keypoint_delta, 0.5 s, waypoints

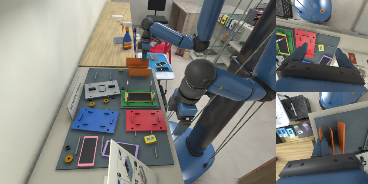R 72 490 870, 0 100 -1, 7 -1 -100, 4. L 166 427 323, -4 100 7, 6 7 -100, 94. Base. Camera 593, 4 68 74, 100 -6 0

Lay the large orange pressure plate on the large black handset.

R513441467475491417476479429 L450496577499515568501465546 B500499500
